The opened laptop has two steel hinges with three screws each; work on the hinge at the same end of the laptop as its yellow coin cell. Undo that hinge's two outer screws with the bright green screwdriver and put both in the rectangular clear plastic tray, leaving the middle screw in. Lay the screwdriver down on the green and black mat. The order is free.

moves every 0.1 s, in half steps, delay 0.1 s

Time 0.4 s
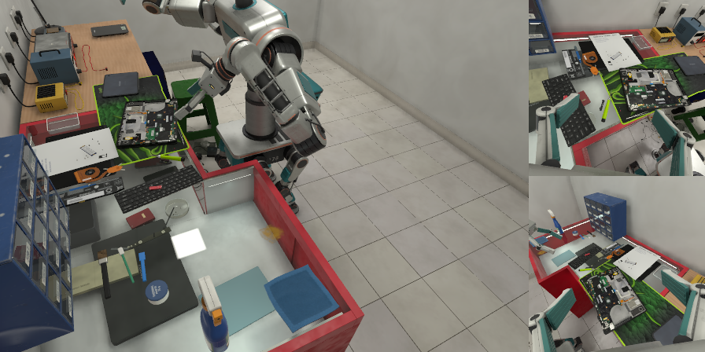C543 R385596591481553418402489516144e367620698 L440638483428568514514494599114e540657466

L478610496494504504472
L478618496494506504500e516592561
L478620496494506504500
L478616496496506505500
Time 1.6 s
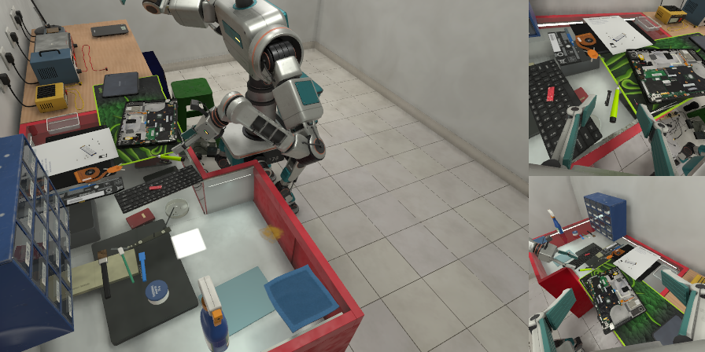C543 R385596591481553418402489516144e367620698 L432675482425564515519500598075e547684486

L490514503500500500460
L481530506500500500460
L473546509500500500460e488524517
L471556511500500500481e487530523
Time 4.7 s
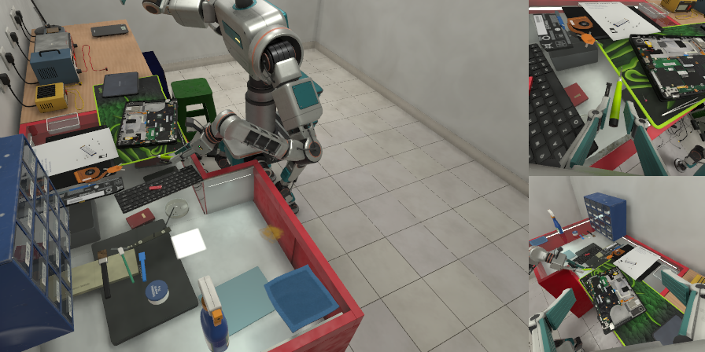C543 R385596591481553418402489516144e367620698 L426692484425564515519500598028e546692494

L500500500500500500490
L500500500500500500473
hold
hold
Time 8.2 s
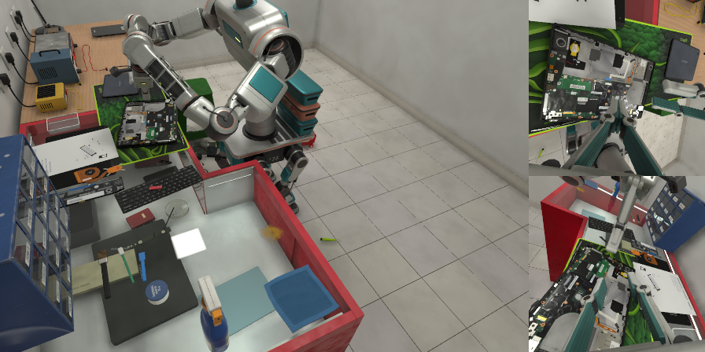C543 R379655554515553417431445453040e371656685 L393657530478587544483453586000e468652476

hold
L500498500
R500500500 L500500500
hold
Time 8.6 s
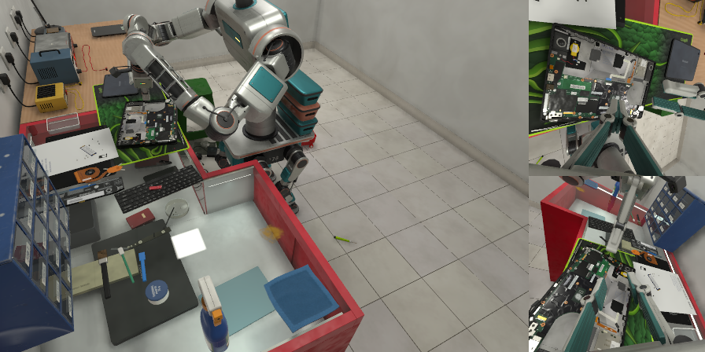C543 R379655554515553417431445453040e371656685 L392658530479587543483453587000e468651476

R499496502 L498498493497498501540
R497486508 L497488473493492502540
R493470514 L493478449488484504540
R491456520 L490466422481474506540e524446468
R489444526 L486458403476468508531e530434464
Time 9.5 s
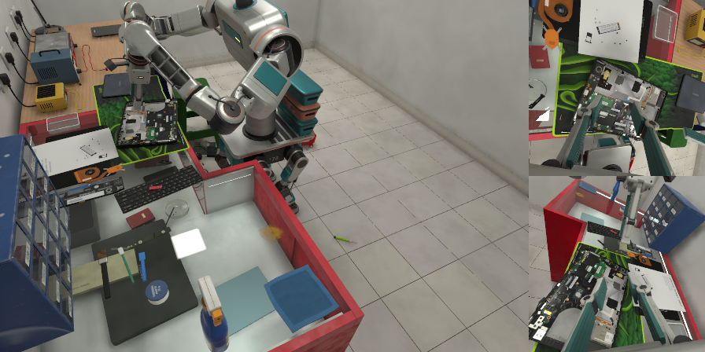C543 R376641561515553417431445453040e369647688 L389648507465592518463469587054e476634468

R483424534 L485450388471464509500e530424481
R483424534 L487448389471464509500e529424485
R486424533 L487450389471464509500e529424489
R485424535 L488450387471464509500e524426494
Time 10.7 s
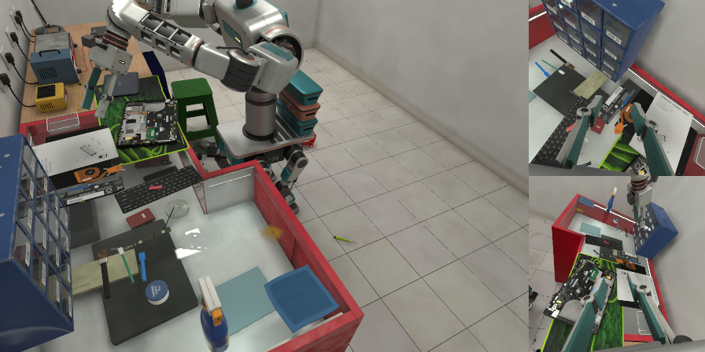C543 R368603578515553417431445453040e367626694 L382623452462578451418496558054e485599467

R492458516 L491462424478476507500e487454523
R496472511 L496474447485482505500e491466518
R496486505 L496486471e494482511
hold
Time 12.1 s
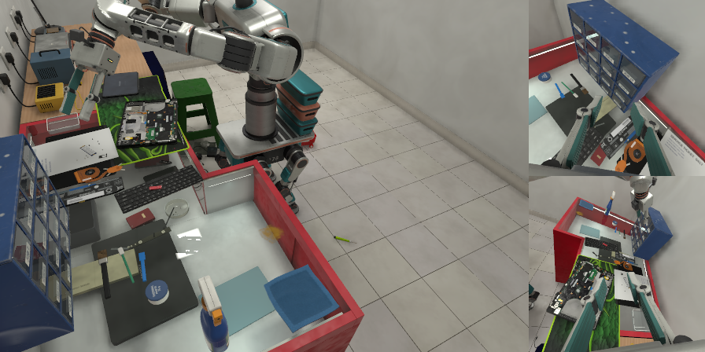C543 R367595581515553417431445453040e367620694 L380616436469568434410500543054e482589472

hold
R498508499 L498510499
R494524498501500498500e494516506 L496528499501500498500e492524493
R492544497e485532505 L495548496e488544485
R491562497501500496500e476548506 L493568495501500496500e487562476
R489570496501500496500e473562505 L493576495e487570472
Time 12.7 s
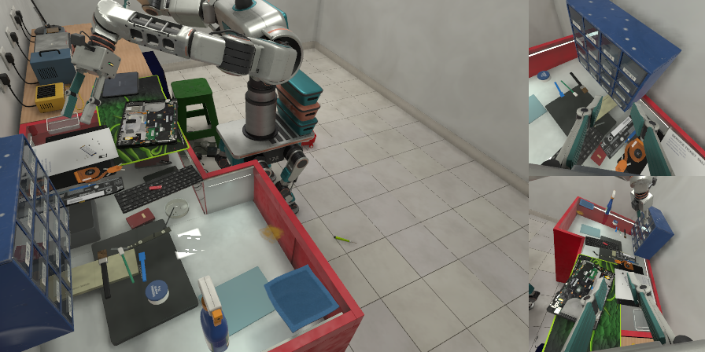C543 R366598581515554417430446453040e366623695 L380620437469569434410500543054e481593471

R494570498e471564504 L496574499501500498500e489572471
R498564499e470564500 L498568499e489570471
R498560499e471562498 L499562497501500498500e489568473
R498554499501500498500e470558495 L499556497e488562474
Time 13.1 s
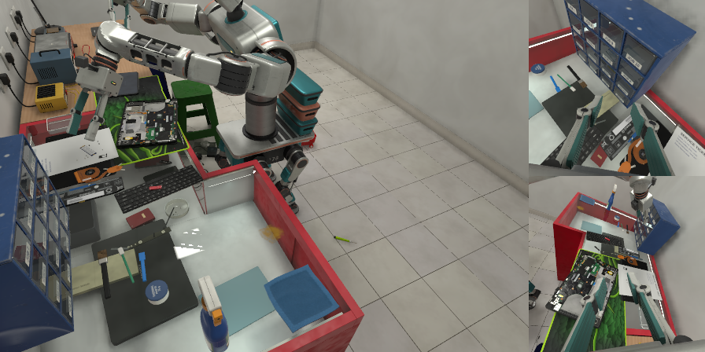C543 R365611581516554417429448452040e361633696 L379633436470570435410501543054e480605466

R498554499e470558495 L500554500e490562475
R502552501e470558494 L501552503e490562475
R500550500e470558494 L500550500e489562477
R502546501e471556492 L501546498e489560477
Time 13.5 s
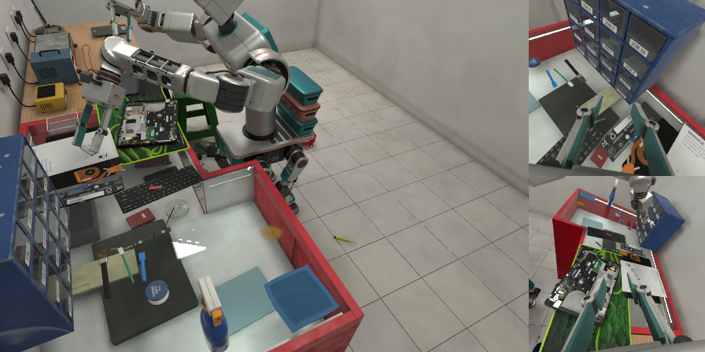C543 R364621581516554418429448452040e356644695 L378643436470570435410502543054e478616461

R504544501e472554494 L502542501e490560480
R504542501e473552492 L504540501e490558480
R504544501499498502500e474550495 L504542501e492558480
R506540502e475550493 L504536501499498502500e493558483
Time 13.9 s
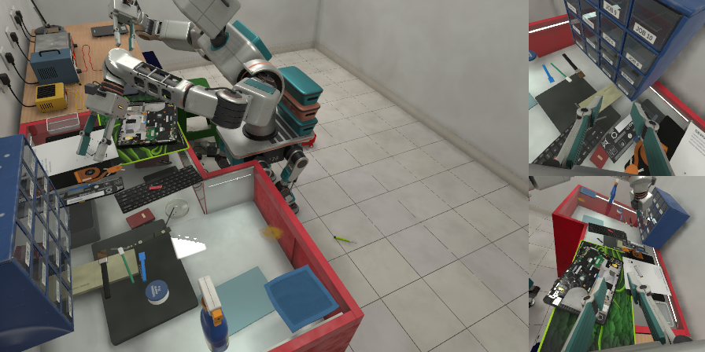C543 R365629581516554418429448452040e351653694 L379651436470570435410502543054e477627457

R507536505499500504500e477546494 L504530501499498504500e493556483
R509526505499500504500e479538493 L506518502e495550485
R509514503499500504500e485522495 L506508502497500503500e495538490
R508500503 L506496502
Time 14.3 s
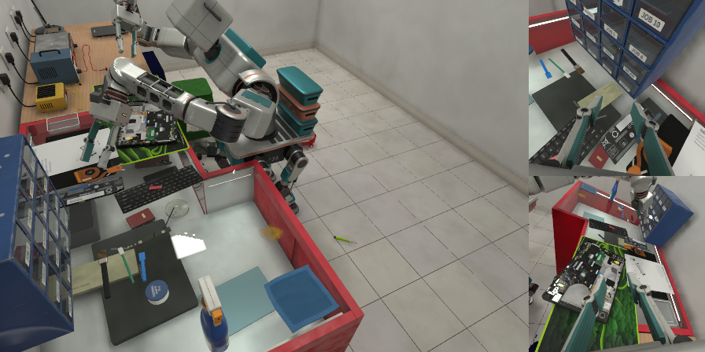C543 R366635581515554417430447452040e347661693 L379657436470569434410501543054e476637454

hold
L502496501
R498504499500500500500
hold
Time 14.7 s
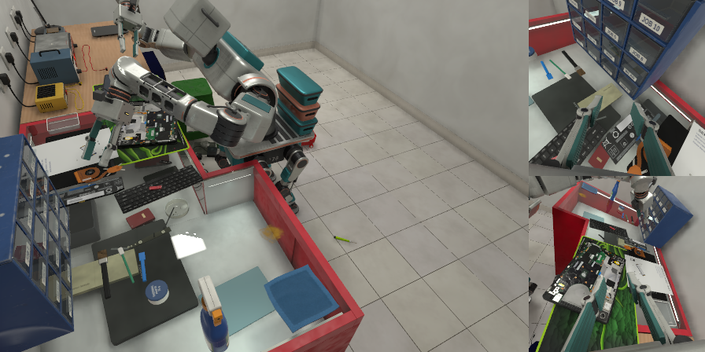C543 R367635582514554417431445453040e346661692 L380655437468568433410500543054e476639453

hold
L504510478500492500482
R500502500 L506522453499484502500
L509538422497472501500
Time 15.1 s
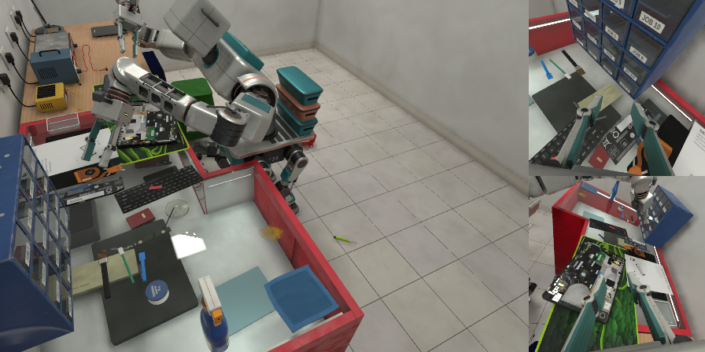C543 R367635582514554417431445453040e346662692 L380656436469568433409500542054e476639453

L512546402496466501500
L516550391496460501500
L516552385496458501500
L518554385494456500500
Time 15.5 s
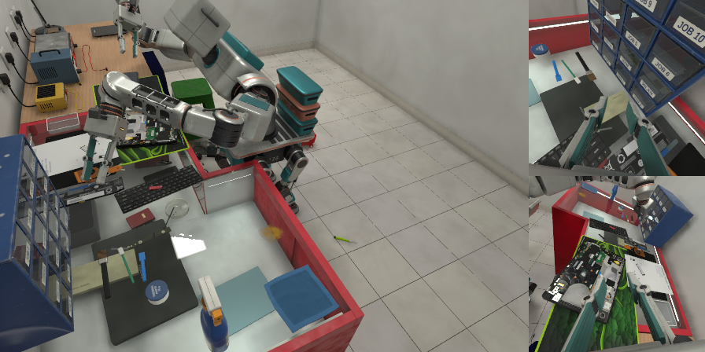C543 R367635582514554417431445453040e346662692 L382664418484567427402500521036e473640454

L518554392491456501500
L519552401489458500500
L519552411487458500500
L519552424486458497500
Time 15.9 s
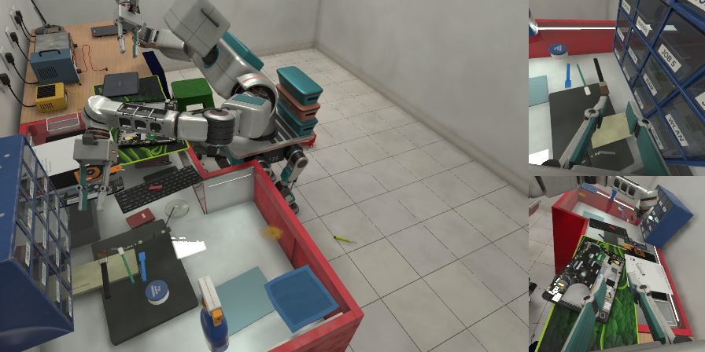C543 R367635582514554417431445453040e346662692 L385672402501564423400501499036e468640455

L516550438482458496500
L516548450482460496500
L515542459482464498500
L512534468484472496500
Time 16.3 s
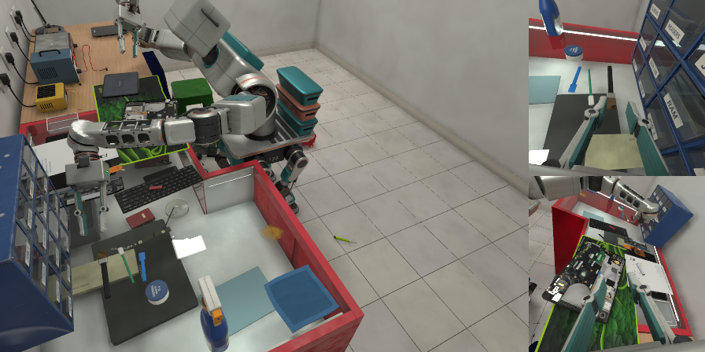C543 R367635581514554417431445453040e346662692 L388681390522557421404501474036e456643459

L509526476488478498500
L505516487
hold
hold
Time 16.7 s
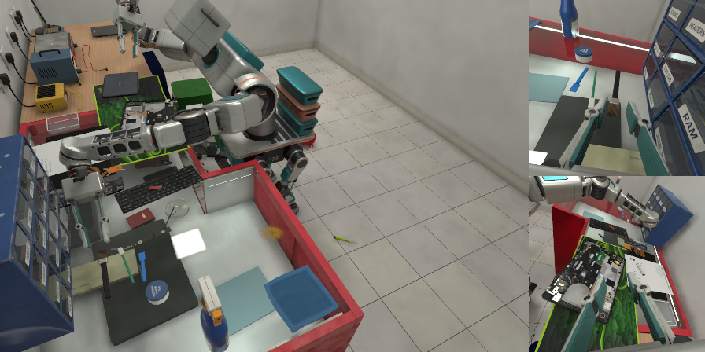C543 R367635582514554417431446453040e346662692 L390686385535551421409500460036e447647463

hold
L500502500
hold
L501504498
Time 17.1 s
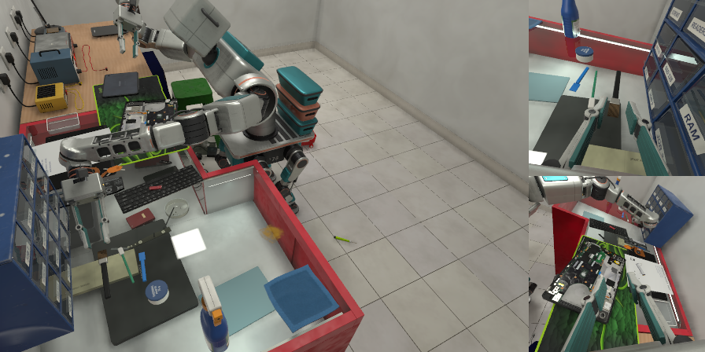C543 R367635582514554417431446453040e346662692 L390686385535550421409500459036e447647463

L501508496e497496501
L505512493e499492502
L503512492
L505508493498500499500
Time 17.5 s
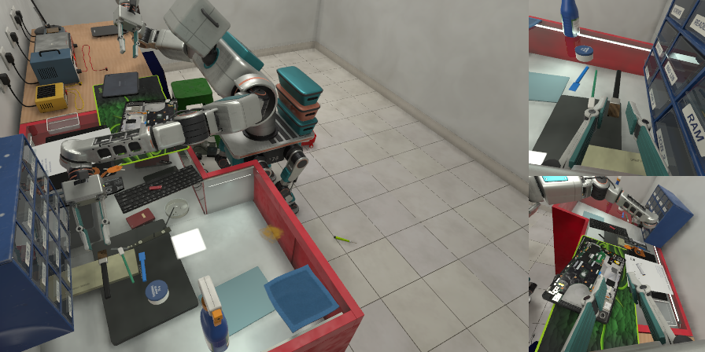C543 R367635581514554417431446453040e346662692 L390687385535550421409500459036e447647463

L505510493
L505514493
L503514492
L502510494
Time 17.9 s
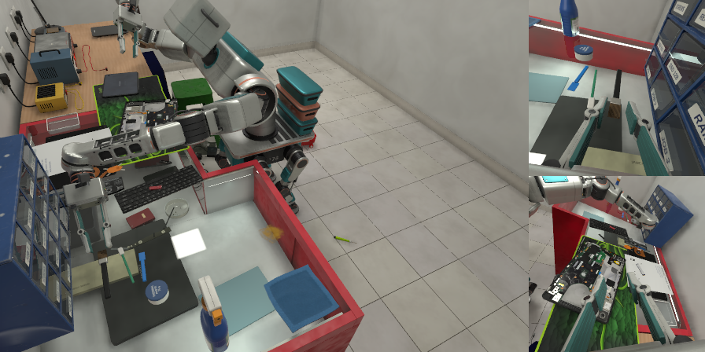C543 R367635581514554417431446453040e346662692 L391689383535550421409500459036e447647463

L502510494
L502510494
L501510496
hold
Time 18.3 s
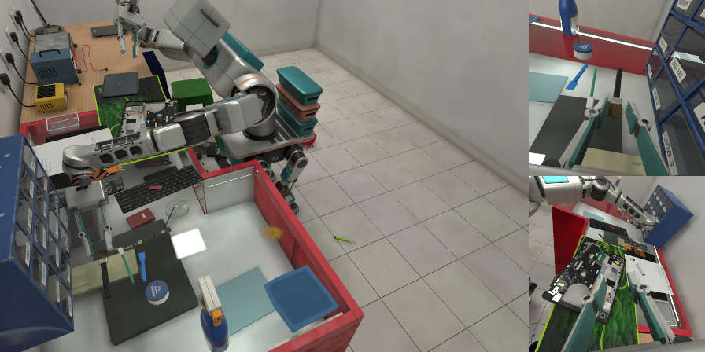C543 R367635581514554417431446453040e346662692 L391691382535550421409500459036e447648463

L500506500
L500506500
L500508500
L500506500
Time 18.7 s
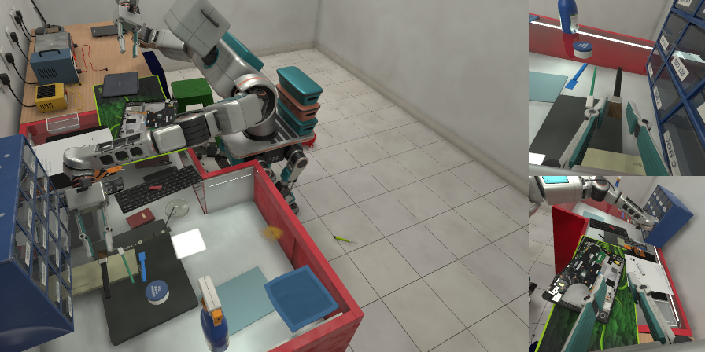C543 R367635582514554417431446453040e346662692 L391692382535550421409500459036e447649463

L500506500
L500506500
L500508500
L500500500
hold
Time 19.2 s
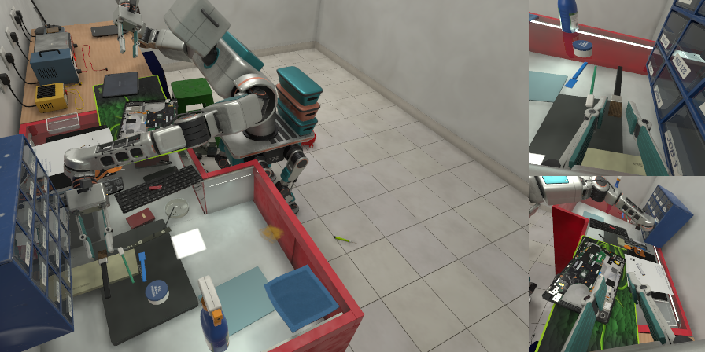C543 R367635582514554417431446453040e346662692 L391693382535549420409500459036e447649463

hold
hold
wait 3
L500502500500500500479
hold
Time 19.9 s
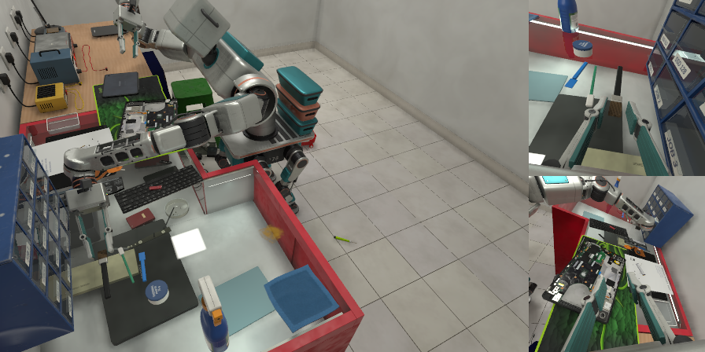C543 R367635582514554417431446453040e346662692 L391693382535550421409500459036e447649462

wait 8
L500500500
L500498500
L500496500
L500492500
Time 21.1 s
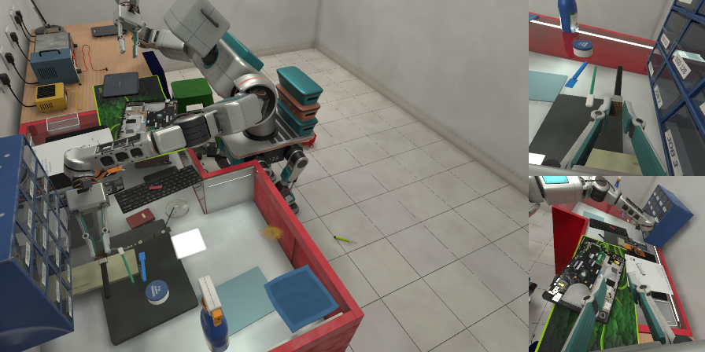C543 R367635582514554417431446453040e346662692 L391693382535550421409500459021e447649462

L500490500
L500488500
L500488500
L500488500
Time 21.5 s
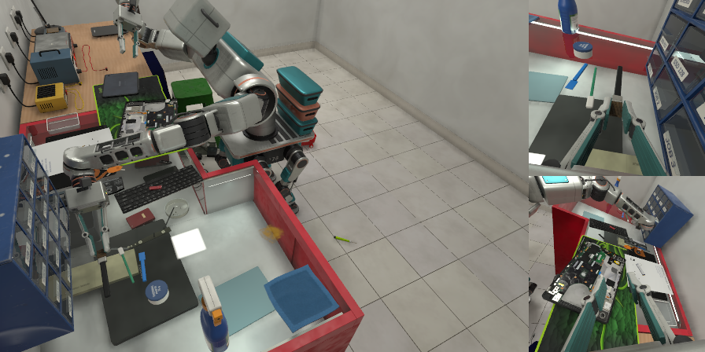C543 R367635582514554417431446453040e346662692 L391691382535550421409500459021e447648463

L500486500
L500486500
R500500500 L500486500
L500486500
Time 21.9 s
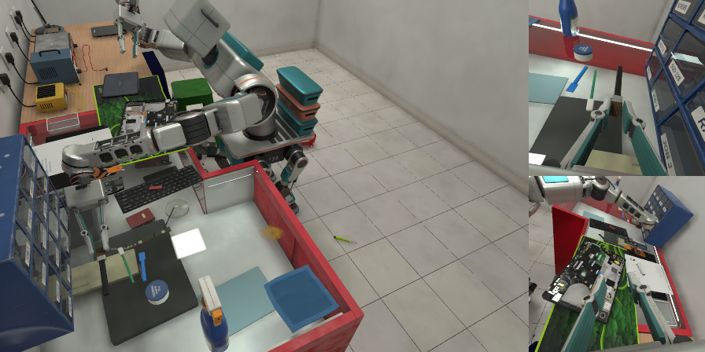C543 R367635582514554417431446453040e346662692 L391689382535550421409500459021e447647463

L500488500
hold
hold
hold
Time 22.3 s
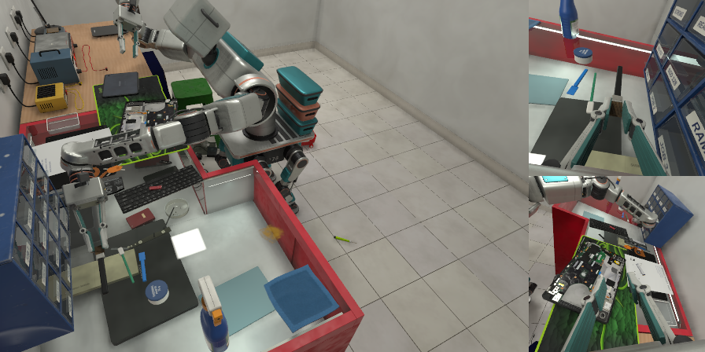C543 R367635582514554417431446453040e346662692 L391687382535550421409500459021e447646463

L501488503504508501500
L503476510506518500500
L507458515512530502500
L509450522514536503500
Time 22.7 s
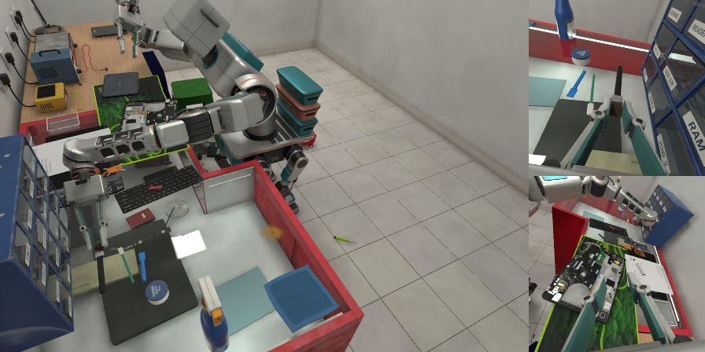C543 R367635581515554417431446453040e346662692 L392684383530551420406501465021e450644462

L509446527518540504500
L506446536518542502500
L504448555518542502500e594490475
L498452576518542502500e584510475
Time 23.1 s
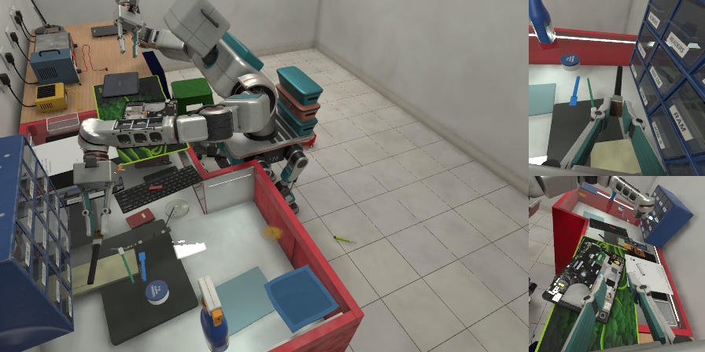C543 R367635582515554417431446453040e346662692 L393675388510559420401501489021e467638456

L492462599516540502500e567516480
L488470617515534499500e543512488
L483482630514530497500e518502496
L479490635514524497500e500500500
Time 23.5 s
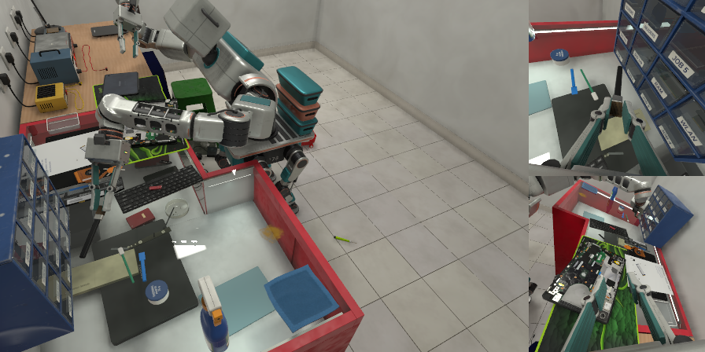C543 R367635582515554417431446453040e346662692 L392669405491567426401500512021e480639452

L479496635514522497500
L479496635514520497500
L480496631514520497500
L479498624511520498500
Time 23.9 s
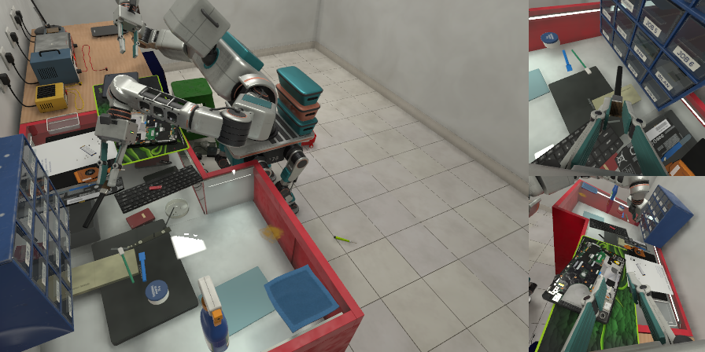C543 R367635582514554417431446453040e346662692 L388667428483572433403501526021e480639453

L482500602510516497500
L487500576507512498500
L493500544
L497500520
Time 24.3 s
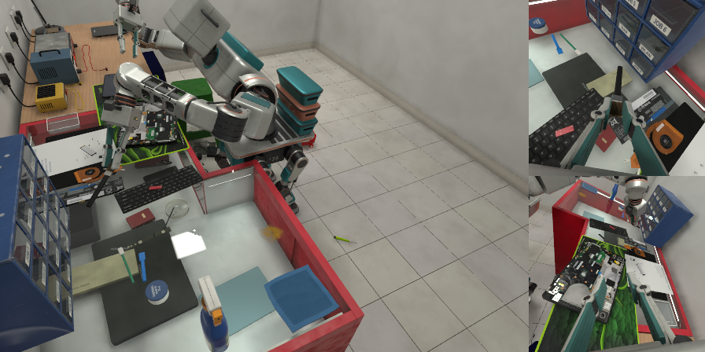C543 R367635582514554417431446453040e346662692 L386667445478575438406500534021e477636454

hold
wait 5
L500498500
hold
hold
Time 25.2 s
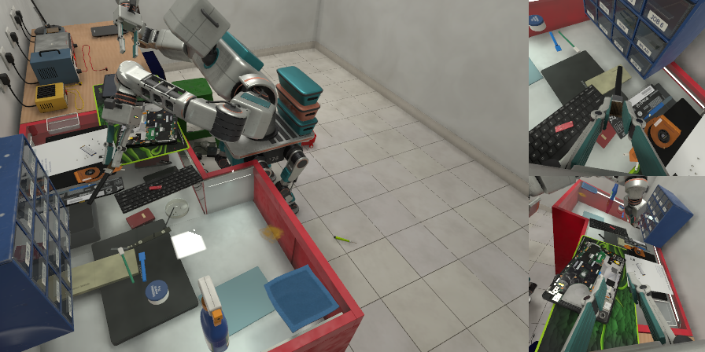C543 R367635582514554417431446453040e346662692 L386667446477576439406500535021e476636455

R500496500 L500496500
R502488501e503488503 L500488500e502498501
R504478501499500502500e509476505 L502474501499500502500e504488501
R506464502e514462509 L504462501e507474505
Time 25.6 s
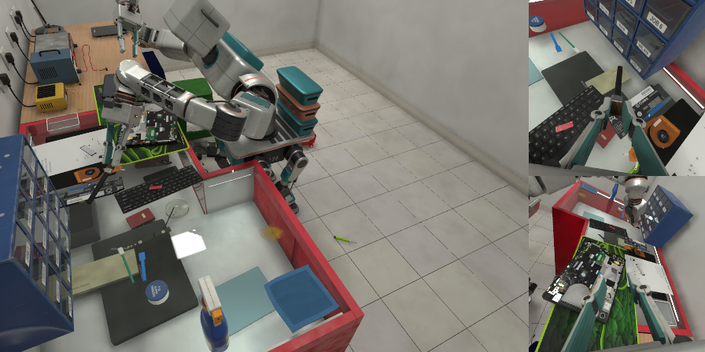C543 R367634582514554417431446453040e346661692 L385666446477576439406500535021e476635455

R508454503499500504500e519452511 L504450501499500502500e509460510
R505446504e522442514 L504444501499500502500e512448513
R504440501499500502500e525434513 L502436501499500502500e513442517
R506432502e526430510 L504428501e512438519
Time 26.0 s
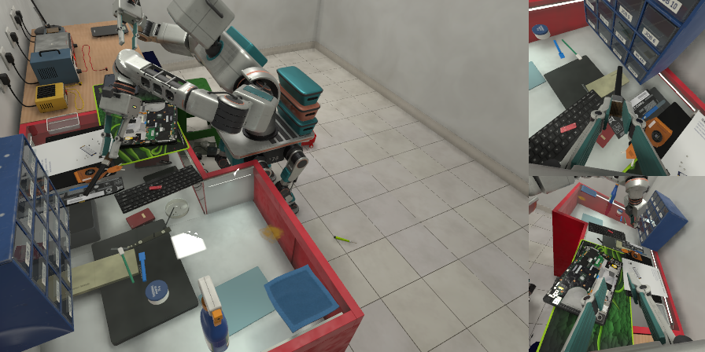C543 R368626582514553417432444453040e349653694 L386656446476575438406499535021e477629456

R506432502499500502500e528430510 L504430501499502502500e512438519
R504440501e530434511 L502438501e512440519
R502442501e531434513 L502442501e511438521
R502444501e532436512 L501442503499500502500e511438521
